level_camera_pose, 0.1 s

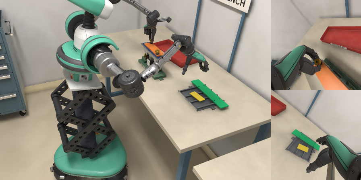R 322 680 1137, 1 100 0, 92 -1 40, 96, tips 15 -12 123, 21 106 124, 4 106 125, -13 107 122, -28 104 102. L 128 705 1568, 0 100 0, 5 0 -100, 23, tips 16 -27 125, 23 -66 126, 6 -64 125, -10 -42 56, -22 -41 51. Base. Camera 1750, 1 58 81, 100 -2 0
R580670534501600500592499540096t500500500i500500500m500500500r500500500l500500500 L532676642500600500505500400023t500500500i500500500m500500500r500500500l500500500 B500500500

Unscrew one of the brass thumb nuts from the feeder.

L532676642500600500459500409027t499502500i500498500m500497500
